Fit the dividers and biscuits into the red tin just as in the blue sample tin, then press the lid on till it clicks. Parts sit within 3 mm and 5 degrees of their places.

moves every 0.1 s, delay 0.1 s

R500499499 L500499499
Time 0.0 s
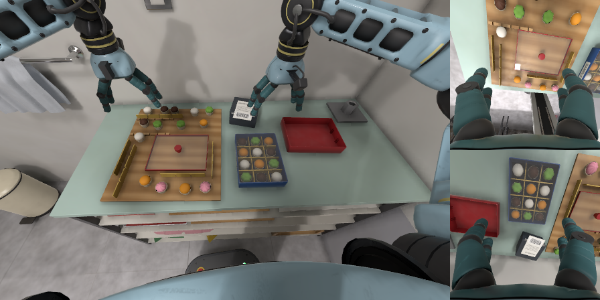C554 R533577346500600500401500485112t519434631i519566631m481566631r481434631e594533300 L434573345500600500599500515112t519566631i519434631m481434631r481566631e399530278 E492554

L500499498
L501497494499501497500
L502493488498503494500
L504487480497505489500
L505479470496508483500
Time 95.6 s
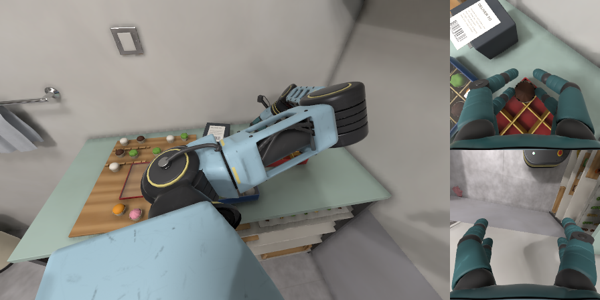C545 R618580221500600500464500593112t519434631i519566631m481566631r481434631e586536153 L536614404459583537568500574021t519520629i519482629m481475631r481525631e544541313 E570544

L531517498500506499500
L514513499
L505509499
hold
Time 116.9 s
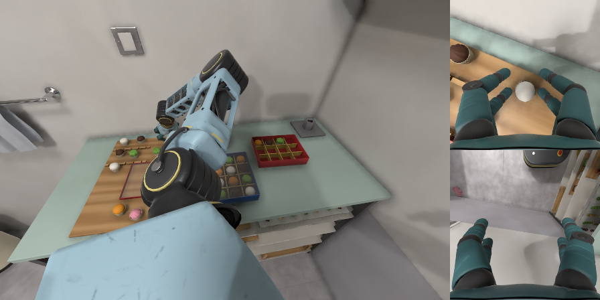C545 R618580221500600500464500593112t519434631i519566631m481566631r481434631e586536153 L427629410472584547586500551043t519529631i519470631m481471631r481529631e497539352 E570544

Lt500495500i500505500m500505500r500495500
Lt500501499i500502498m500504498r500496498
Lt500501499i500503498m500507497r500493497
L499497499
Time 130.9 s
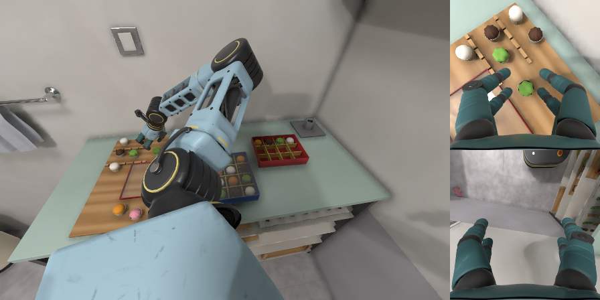C545 R618580222500600500464500593112t519434631i519566631m481566631r481434631e586536153 L417620385453584526549500587044t519530631i519470631m481470631r481530631e504533349 E570544

L500519499
L499510499
hold
L499501499500500500500
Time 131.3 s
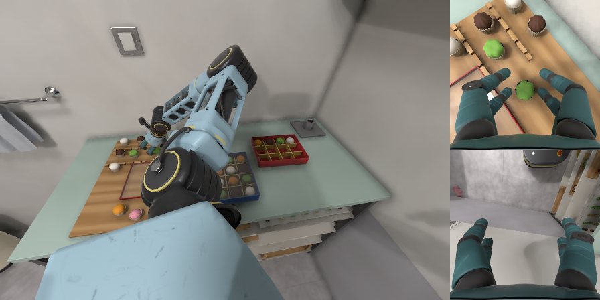C545 R618580221500600500464500593112t519434631i519566631m481566631r481434631e586536153 L417628385452584527549500587044t519530631i519470631m481470631r481530631e501537350 E570544

hold
hold
hold
Lt500494500i500506500m500506500r500493500
L500500498t500488500i500512500m500512500r500487500
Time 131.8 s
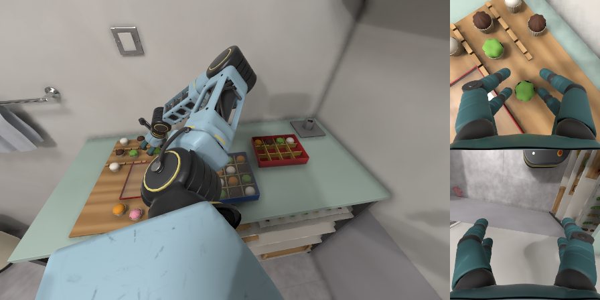C545 R618580222500600500464500593112t519434631i519566631m481566631r481434631e586536153 L417628385452584527549500587044t519530631i519470631m481470631r481530631e501537350 E570544

Lt500488500i500512500m500512500
Lt500497500i500503500m500503500r500497499
L500500499t500500499i500503498m500505498r500494497
Lt500500499i500503498m500507497r500491497
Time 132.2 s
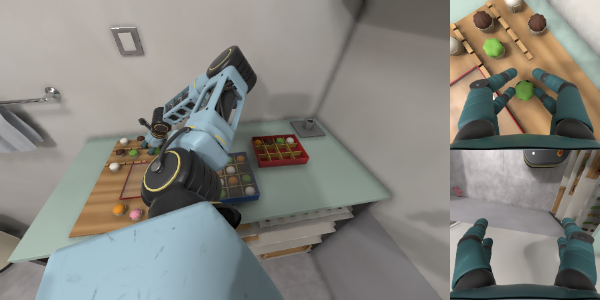C545 R618580222500600500464500593112t519434631i519566631m481566631r481434631e586536153 L417628385452584527549500587024t519520631i519480631m481476632r481524632e501537351 E570544

L499497499r500491497
L499492499
L500479499e506487494
L502467499
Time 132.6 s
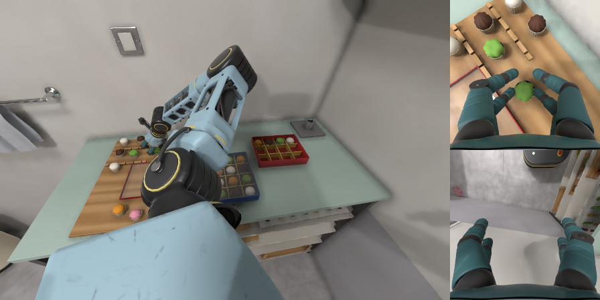C545 R618580222500600500464500593112t519434631i519566631m481566631r481434631e586536153 L417627385452584527549500587020t519519630i519483629m481476631r481522631e501537350 E570544

L511460499
L524460498500501500500
L547469499
L566478499500503500500
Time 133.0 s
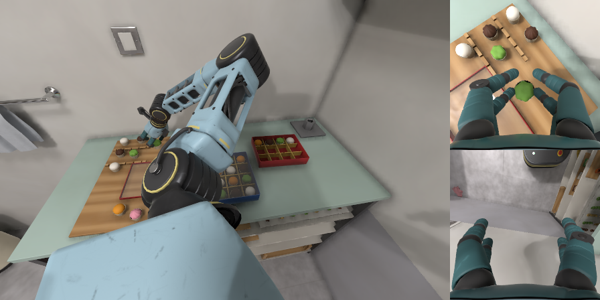C545 R618580222500600500464500593112t519434631i519566631m481566631r481434631e586536153 L422615385453584527549499587020t519519630i519483629m481476631r481522631e507531346 E570544

L580485499499503500500
L585489499499503500500
L586492498499503500500
L587494498499504500500
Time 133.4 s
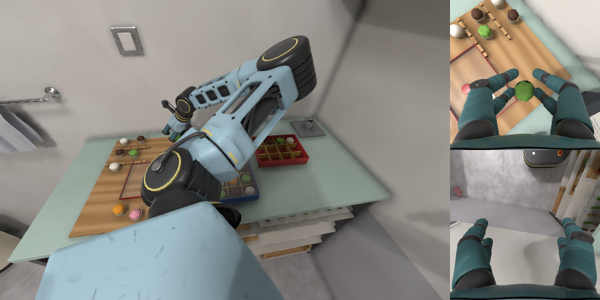C545 R618580222500600500464500593112t519434631i519566631m481566631r481434631e586536153 L448609386453583529552500585020t519519630i519483629m481476631r481522631e526529333 E570544

L587496498
L587499498499504499500
L587500498499504499500
L587501498
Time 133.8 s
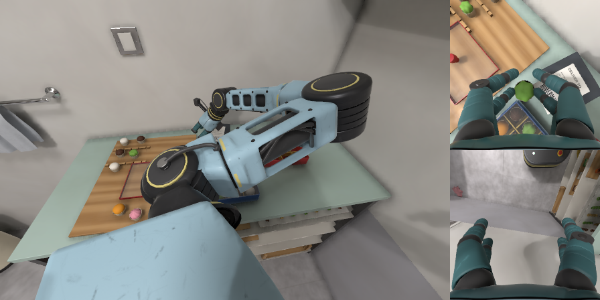C545 R618580222500600500464500593112t519434631i519566631m481566631r481434631e586536153 L476607386454583531556500583020t519519630i519483629m481476631r481522631e543536313 E570544

L588503499499503500500
L588505499500504500500
L588509499500504499500
L587513499500504499500
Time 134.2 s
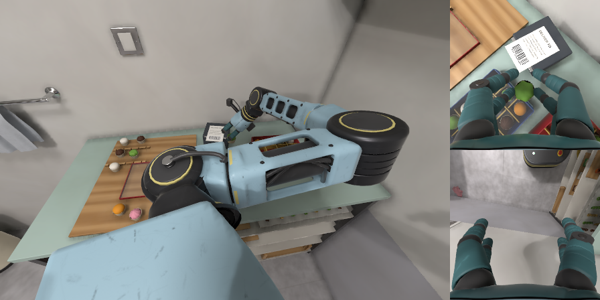C545 R618580222500600500464500593112t519434631i519566631m481566631r481434631e586536153 L505608387455583533559500581020t519519630i519483629m481476631r481522631e549545298 E570544

L583518499499504499500
L575520499
L556521499499503499500
L535519499
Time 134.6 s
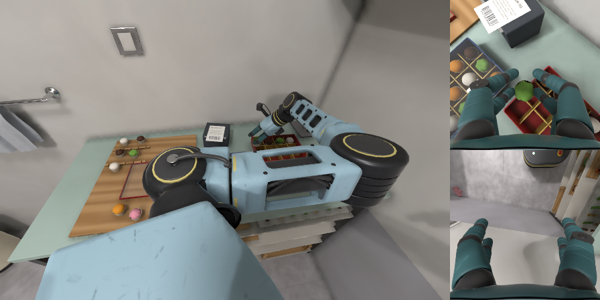C545 R618580221500600500464500593112t519434631i519566631m481566631r481434631e585536153 L532613387456583534562501579020t519519630i519483629m481476631r481522631e550552294 E570544

L517515499
L506510499
hold
hold
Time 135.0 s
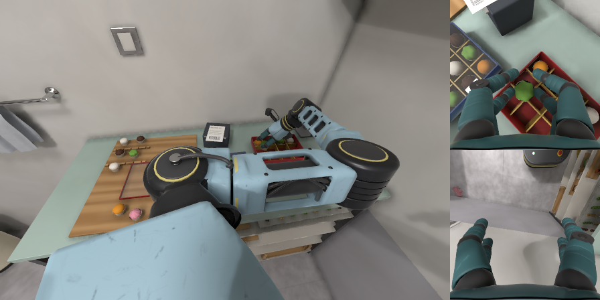C545 R618580221500600500464500593112t519434631i519566631m481566631r481434631e585536153 L539618387457584534563501578020t519519630i519483629m481476631r481522631e550555294 E570544

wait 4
L499500500
hold
hold
hold
L498501501
L497504502
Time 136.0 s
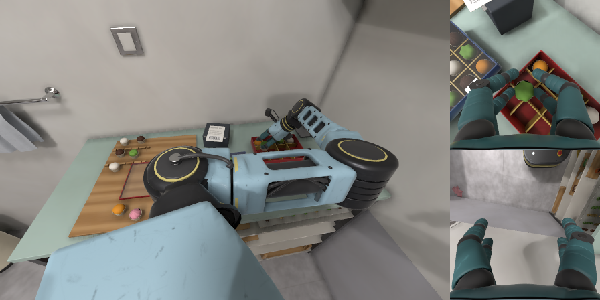C545 R618580221500600500464500593112t519434631i519566631m481566631r481434631e585536153 L539618387457584534563500578020t519519630i519483629m481476631r481522631e550556294 E570544

L496510503501499500500
L495516504
L494521505
L493522505
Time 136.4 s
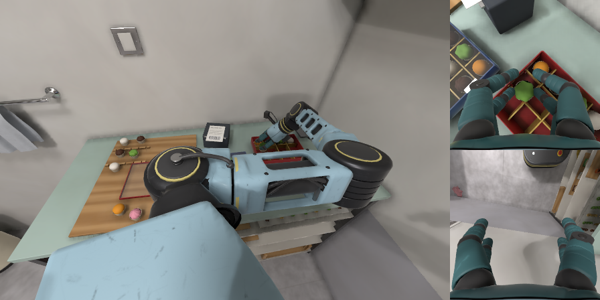C545 R618580221500600500464500593112t519434631i519566631m481566631r481434631e586536153 L538622388457584534562500578020t519519630i519483629m481476631r481522631e550557296 E570544

L493519504
L495514503
L497508501
hold
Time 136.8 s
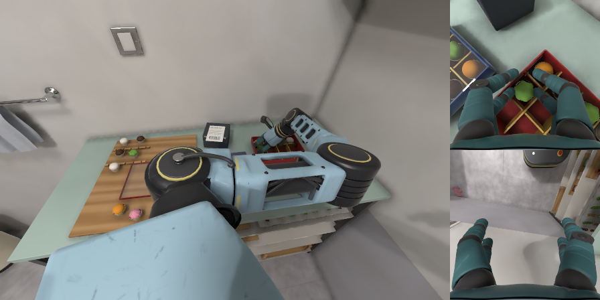C545 R618580221500600500464500593112t519434631i519566631m481566631r481434631e586536153 L536628390457584534562500578020t519519630i519483629m481476631r481522631e549561298 E570544

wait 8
L499500500
hold
Lt500501500i500499500r500493498
L499500499t500503500i500496501m500503499r500498499
Lt500506501i500492502m500499500r500503500
L499500499t500507501i500491502m500497500r500505500
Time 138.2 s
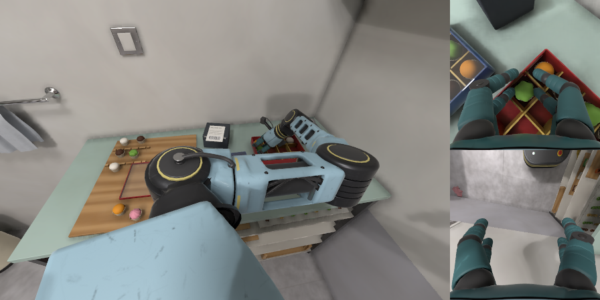C545 R618580221500600500464500593112t519434631i519566631m481566631r481434631e586536153 L536629390457584534562500578022t519520630i519482629m481476631r481522631e549561298 E570544

hold
Lm500497500r500503500
Lm500496501
L499498499
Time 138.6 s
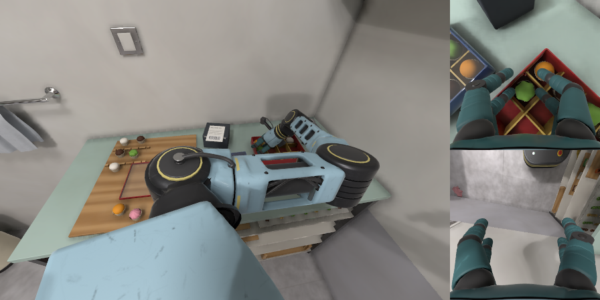C545 R618580221500600500464500593112t519434631i519566631m481566631r481434631e585536153 L536629390457584534562500578036t519527631i519474631m481475631r481526631e549561298 E570544

L501492498m500496501
L503482496m500496501
L502471494
L496463495500499500500m500499500
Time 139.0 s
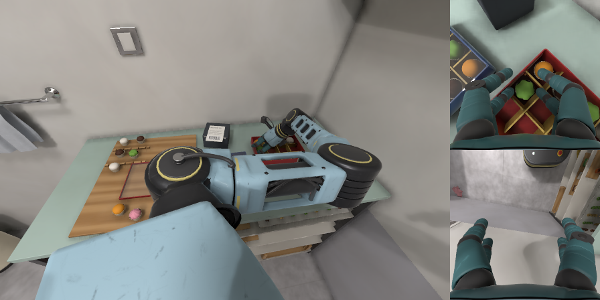C545 R618580221500600500464500593112t519434631i519566631m481566631r481434631e585536153 L536627389457584534562500578037t519527631i519473631m481472631r481527631e549560297 E570544

L481462498500498500500m500501500r500499500
L459467502499497500500e500477502
Re501500501 L438474505499495500500e497478509
L423482508499494500500
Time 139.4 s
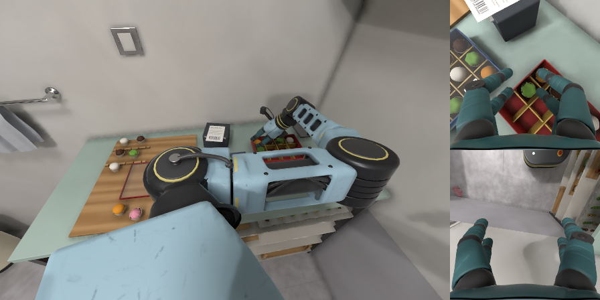C544 R618580222500600500464500593112t519434631i519566631m481566631r481434631e585536153 L532616388457584534561499579037t519527631i519473631m481472632r481527631e550554295 E570544

L416489508500494500500
L414492508500494500500
L415495508500493501500
L415496507500493501500
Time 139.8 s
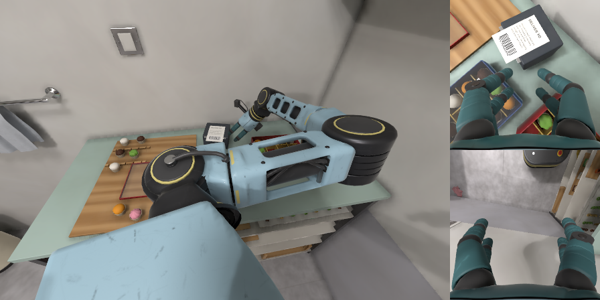C545 R618580221500600500464500593112t519434631i519566631m481566631r481434631e586536153 L506610391456584531556499583037t519527631i519473631m481472632r481527631e548547302 E570544

L415497508500493501500
L414497508500494501500
L413497508501494501500
L412497508501494501500
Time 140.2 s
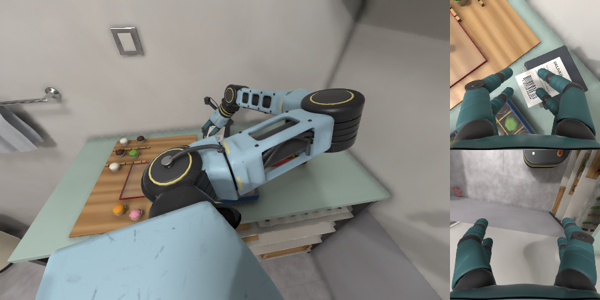C545 R618580221500600500464500593112t519434631i519566631m481566631r481434631e586536153 L478609393453584527550500587037t519527631i519473631m481472632r481527631e543543316 E570544

L412497508501494501500
L413498508500494500500
L413499507500494500500
L413500508501494500500
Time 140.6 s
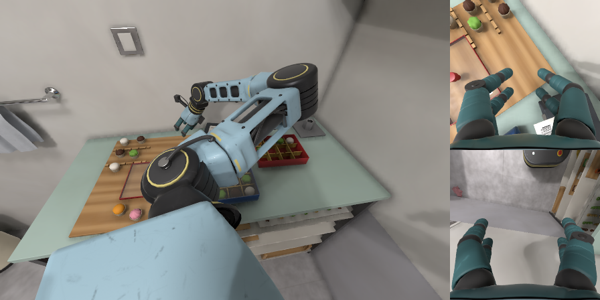C545 R618580221500600500464500593112t519434631i519566631m481566631r481434631e586536153 L450609396451584523543500590037t519527631i519473631m481472632r481527631e529539334 E570544

L413501508501494501500
L414501508501494501500
L414502508501494501500
L413503508501494501500
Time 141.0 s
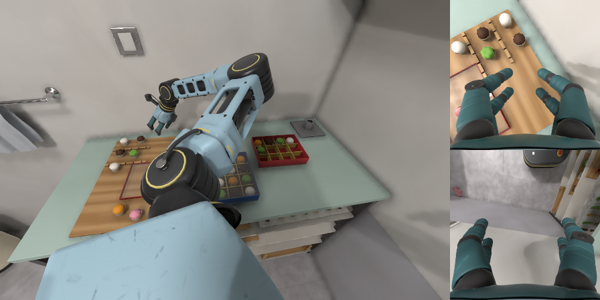C545 R618580221500600500464500593112t519434631i519566631m481566631r481434631e586537153 L422609398450585519537501593037t519527631i519473631m481472632r481527631e510539348 E570544

L413504507501494501500
L413504507501494501500
L419505507502495501500
L427506506502495501500
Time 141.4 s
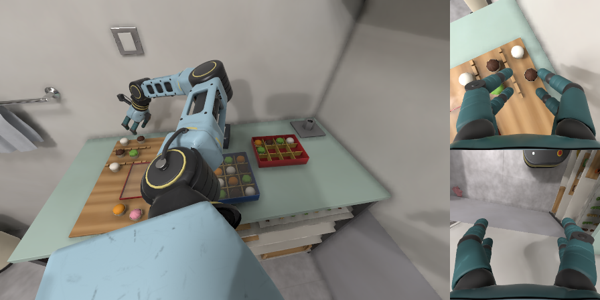C545 R618580221500600500464500593112t519434631i519566631m481566631r481434631e586537153 L394611400449585515530501596037t519527631i519473631m481472632r481527631e485546355 E570544

L442509504
L462511503501498501500
L479510502
L491507501
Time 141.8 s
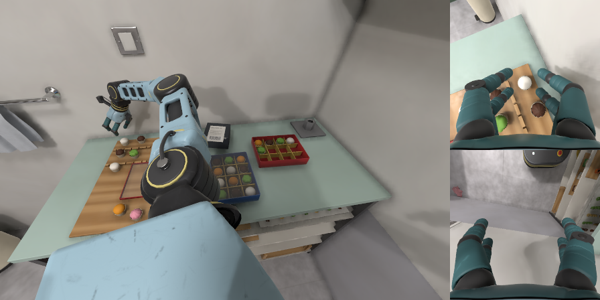C545 R618580221500600500464500593112t519434631i519566631m481566631r481434631e587537153 L373614402448585512525501597037t519527631i519473631m481472632r481527631e464553353 E570544

hold
hold
L499500500501500500500
hold
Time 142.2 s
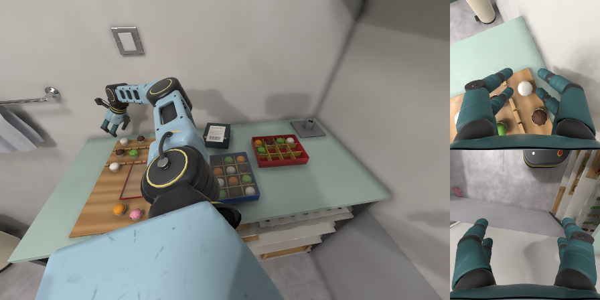C545 R618580221500600500464500593112t519434631i519566631m481566631r481434631e586537153 L371616402448584513525501597037t519527631i519473631m481472632r481527631e461554352 E570544

hold
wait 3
L500499498
hold
L501499498
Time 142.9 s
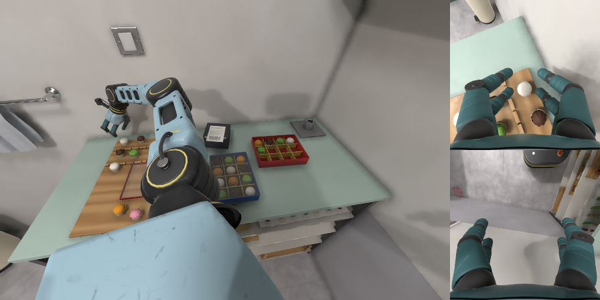C545 R618580221500600500464500593112t519434631i519566631m481566631r481434631e586537153 L371616403448584513525500597037t519527631i519473631m481472632r481527631e461554352 E570544

hold
L500499498
hold
hold
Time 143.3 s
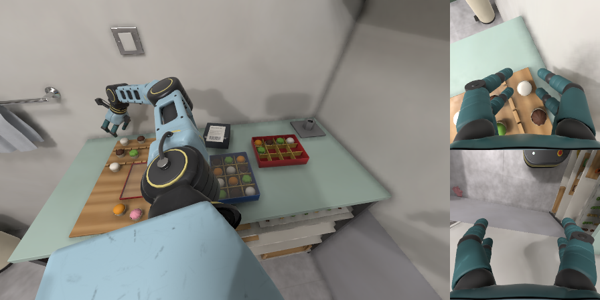C545 R618580221500600500464500593112t519434631i519566631m481566631r481434631e586537153 L371616402448584513525500597037t519527631i519473631m481472632r481527631e461554352 E570544

L499503498t500504500i500496500m500497499r500504500
L498508498
L498518498t500503500m500497500
L497526499501500500500
L498529499
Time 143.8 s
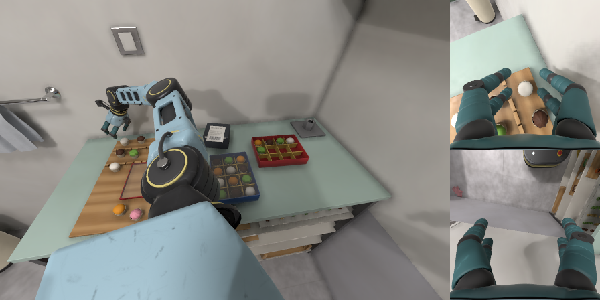C545 R618580221500600500464500593112t519434631i519566631m481566631r481434631e586537153 L371619402447584513525501597044t519530631i519470631m481470631r481530631e460555352 E570544

L499526499
L500518499
L500510499
hold
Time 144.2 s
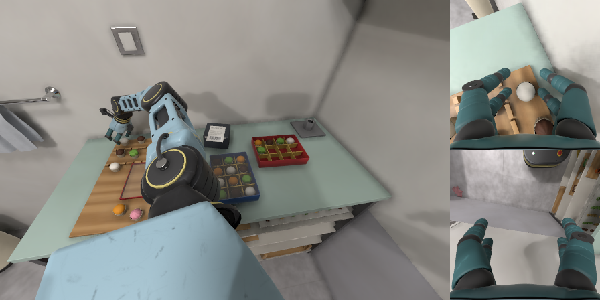C545 R618580221500600500464500593112t519434631i519566631m481566631r481434631e587537153 L371628402447584513525500597044t519530631i519470631m481469631r481530631e457557351 E570544

hold
hold
hold
L499500499t500488500i500512500m500512500r500489500
Lr500488500
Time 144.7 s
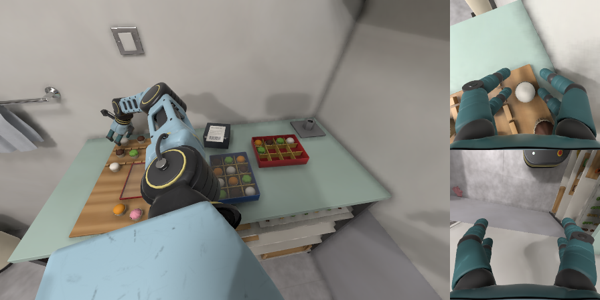C545 R618580221500600500464500593112t519434631i519566631m481566631r481434631e587537153 L370629402447584514525500597044t519530631i519470631m481469631r481530631e456557350 E570544

Lt500488500i500512500m500513500r500488500
L500500499t500500499i500502499m500503499r500498499
Lt500500499i500504498m500508497r500494498
L499500499t500500499i500503498r500493498
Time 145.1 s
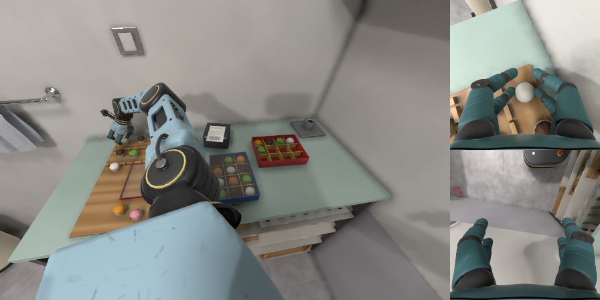C545 R618580222500600500464500593112t519434631i519566631m481566631r481434631e586537153 L370629402447584514525500597022t519519631i519481631m481476632r481524631e456557351 E570544

L499497499m500508497r500492498
L500492499
L500479499
L502467498
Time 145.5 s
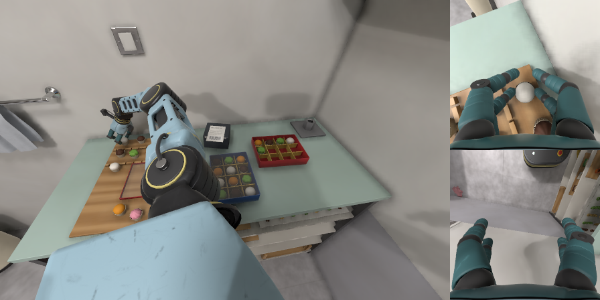C545 R618580221500600500464500593112t519434631i519566631m481566631r481434631e587537153 L371628402448584514525500597019t519519630i519484629m481477631r481524631e456557350 E570544

L511460498
L525461497500501500500
L546469495500503501500
L565479493500504500500
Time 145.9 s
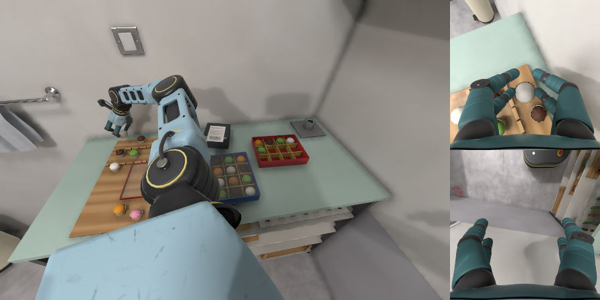C545 R618580221500600500464500593112t519434631i519566631m481566631r481434631e587537153 L375616402448584514525499597018t519519630i519484629m481477631r481524631e465553353 E570544

L580486491499505500500
L587490490499505500500
L590492490499506500500e580479483
L590495490499506499500
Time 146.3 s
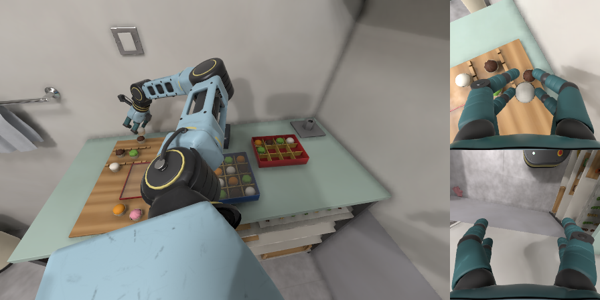C545 R618580221500600500464500593112t519434631i519566631m481566631r481434631e586537153 L401611400448583518531499595018t519519630i519484629m481477631r481524631e489544354 E570544

L589496490498506499500
L588497490498505499500
L588497490498505500500
L588498490499506500500
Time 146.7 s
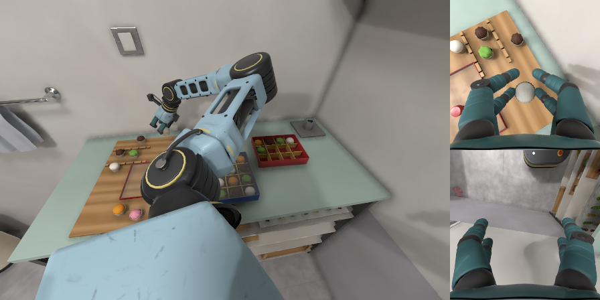C545 R618580221500600500464500593112t519434631i519566631m481566631r481434631e586536153 L430609398449583522538499593018t519519630i519484629m481477631r481524631e514538346 E570544

L588498490499506500500
L588499490499506499500
L588500490498506499500
L588501490498506499500
